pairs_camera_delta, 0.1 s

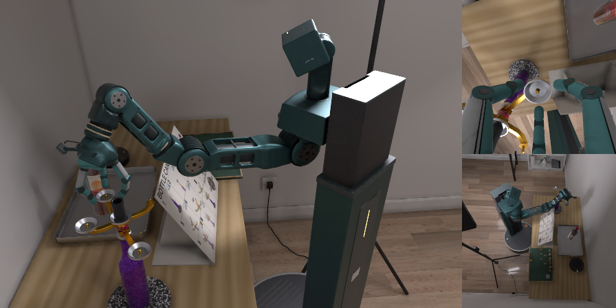R -316 96 978, 2 85 52, 64 -41 64, 58, tips 0 -38 152, 32 18 152, -32 19 153. Base. Camera 901, -2 -85 -52

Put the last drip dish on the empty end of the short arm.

position x=-6 y=-22 z=+8 rotation rx=-0.5 ry=+1.1 rz=+0.7 grip=+1 thumb thumb_x=+0 thumb_y=+0 thumb_z=+0 index index_x=+0 index_y=+0 index_z=+0 middle middle_x=+0 middle_y=+0 middle_z=+0 | base forward=+0 left=+0 turn_left=+0.0
